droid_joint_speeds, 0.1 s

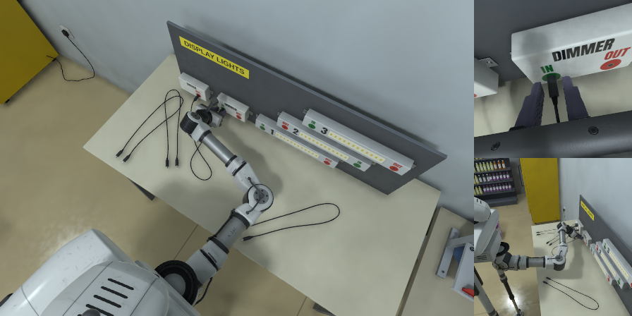R joints 7 82 -81 94 -146 88 76, 828 362 63, 76 8 -65, 11 -99 1, 27. Torso joints 538. Base. Camera 349 -134 1116, 31 26 -91, 63 -77 -1

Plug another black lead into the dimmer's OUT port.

[0.07, 0.09, 0.10, 0.36, 0.12, 0.24, 0.04, 0.76, 0.000, 0.000, 0.000, 0.00]
